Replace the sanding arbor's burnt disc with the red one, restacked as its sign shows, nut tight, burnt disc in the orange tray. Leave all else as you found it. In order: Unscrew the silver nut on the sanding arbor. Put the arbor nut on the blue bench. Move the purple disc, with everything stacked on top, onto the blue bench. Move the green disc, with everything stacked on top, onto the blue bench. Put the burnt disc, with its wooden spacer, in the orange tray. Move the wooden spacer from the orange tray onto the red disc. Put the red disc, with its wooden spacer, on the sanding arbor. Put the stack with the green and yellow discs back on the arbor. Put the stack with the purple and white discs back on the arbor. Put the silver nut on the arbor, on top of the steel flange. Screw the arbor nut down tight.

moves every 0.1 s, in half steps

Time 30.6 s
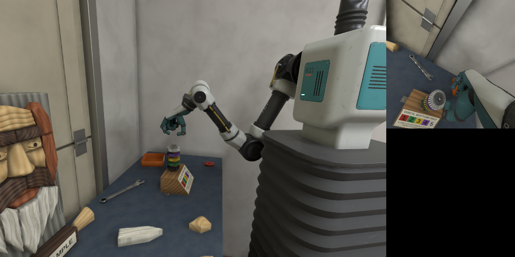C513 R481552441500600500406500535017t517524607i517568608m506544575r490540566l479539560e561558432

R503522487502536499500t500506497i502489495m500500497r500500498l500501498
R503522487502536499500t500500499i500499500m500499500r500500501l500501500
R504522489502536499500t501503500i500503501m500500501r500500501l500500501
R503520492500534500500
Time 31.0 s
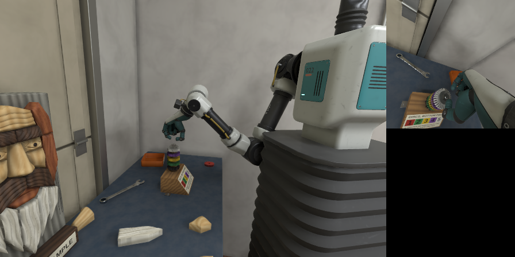C513 R481557439500600500418500557014t517526606i518566607m506543574r490540566l479539560e563558421

R502512495501522502500
hold
hold
hold
hold
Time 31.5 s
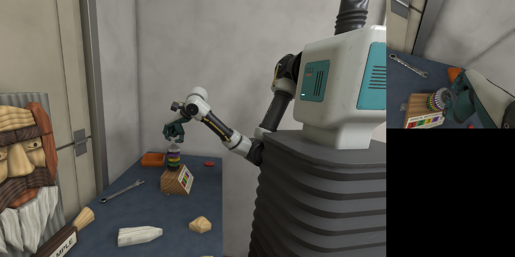C513 R481559439500600500422500562014t517527606i518567607m506544574r490540566l478539560e563558418

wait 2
R502504499
R504510498497500499500
R504514500
R504512500498500501500
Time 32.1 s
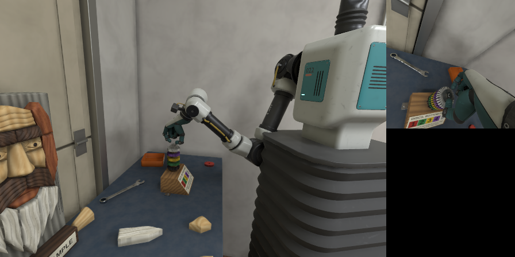C513 R481561439500600499422501562014t517527606i518567607m506544574r490540566l478539560e565559419

R504512500
R504512498498500501500
R504508498
hold
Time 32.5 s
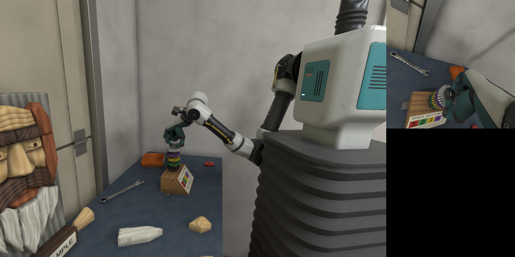C513 R482563439500600498422501562014t517527606i518567607m506544574r490540566l478539560e567560420

Ri499500501
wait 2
R501502497
R501504497
hold
R501504497i499501502
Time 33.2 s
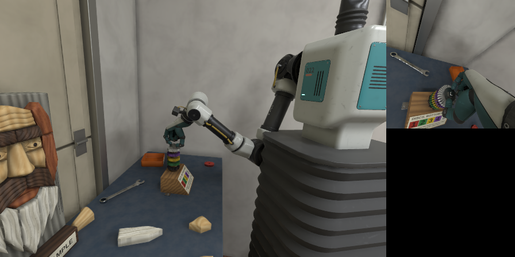C513 R482563439499600498422500562013t517526606i517566607m506544574r490540566l478539560e567560420

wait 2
R501502497500498500500t500505500i500496501
R501500497500496500500
R503500496501492497500i500496501
R503500496501490497500i500496501
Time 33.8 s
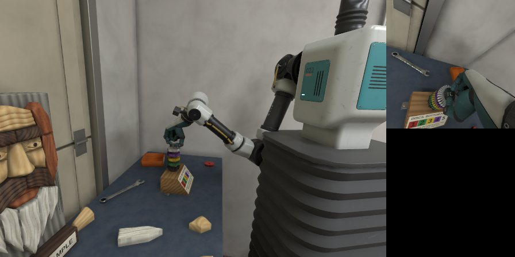C513 R482563439499600499420500560007t517531606i518563607m506544574r490540566l478539560e567560421

R503500496501482497500t500502500i500496500
R501500497500472500500t500498500i500495500
R501500497502456499500t500501499i500497499
R501502497502440499500t501509496i502491495m500500497r500500497l501500498
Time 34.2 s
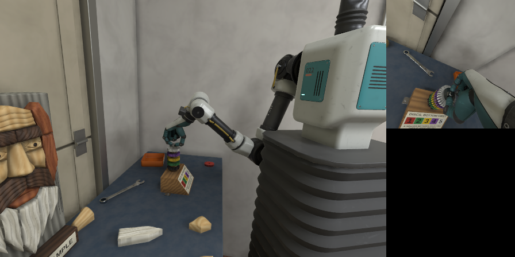C513 R482563440500600499409500541005t518531606i518560607m506544574r490540566l478539560e568561426

R501500497502422499500t502517492i503485491
R500500496502410499500t502518491i504483490m500500497r500500497l501500497
R500498496500402500500t503519490i503482489m500500497r500500497l501500497
R500498496499396498500m500500497r500500497
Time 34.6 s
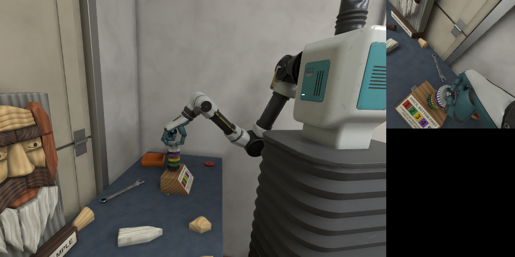C513 R481563440500600501402500482004t517533606i518560607m506544570r490540562l479539556e570559449

R500498496500396500500i504481489m500500497r500500497l500500498
R499498494500396500500m500500497r500500497l500500498
R501496493501398502500
R502496495501396502500m500500497r500501497l500501498
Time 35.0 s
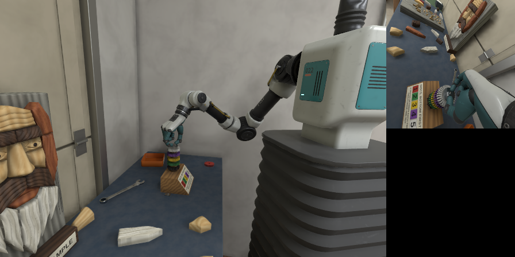C513 R481563439499600502437501422004t517533607i518560608m506544566r490540559l479540554e566548473

R502496495502398504500
R502496495501398506500
R502496495501398506500m500501498r500501499l500501498
R503494496499402507500
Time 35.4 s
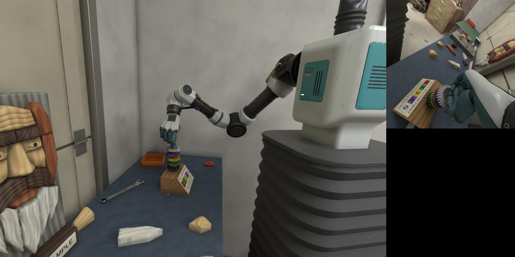C513 R481563439495600500502501400004t517533607i518559608m506544564r490541557l478541552e554543471

R503494496498436505500
R503496496500472504500t503519488r499501499
hold
hold
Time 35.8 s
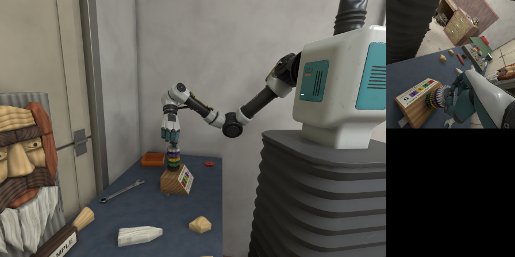C513 R481563438493600499522500402004t517533607i518559608m506545563r490542556l478541551e549542466

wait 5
R504496498
hold
hold
R504496498500510500500t502510495i502490495
R504496498501524497500t500499500i500499500
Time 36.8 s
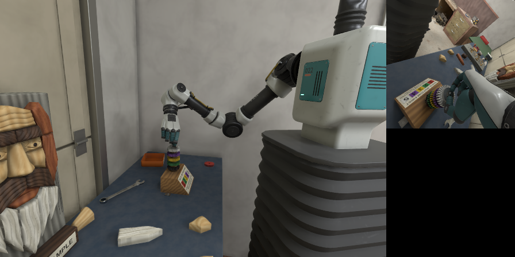C513 R481563438493600499520500402004t517533607i518559608m506545563r490542556l478541551e549542467

R504496498500548496500t500498500i500502500
R503496501500572496500t500495500i499504500
R503498501500598496500t500494499i499508499m500499503r500499502l500499501
R503498501499612494500m500500506r501497503l501498505
